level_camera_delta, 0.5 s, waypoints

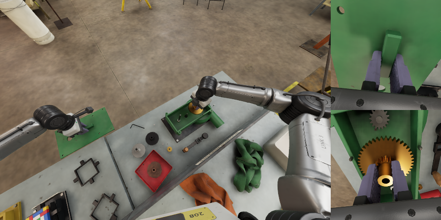R 186 573 303, 0 100 0, 55 0 -84, 21. L -427 559 153, 0 100 0, 54 0 -84, 18. Base. Camera 753, 0 90 43, 100 0 0

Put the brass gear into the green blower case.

R499540501500500500479 L500497501500500500483 B500500500
